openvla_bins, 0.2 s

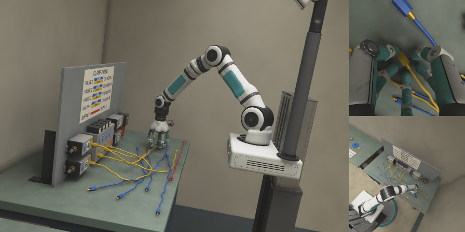R -97 165 2004, -14 96 24, -16 21 -96, 39, tips 0 -34 146, 24 -8 147, 14 19 147, -15 19 147, -23 -8 147. Base. Camera 565, 15 -97 -19

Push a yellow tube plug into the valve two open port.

128 128 128 128 128 128 57 128 128 128 124 130 128 126 126 128 130 126 128 132 130 127 128 128 128
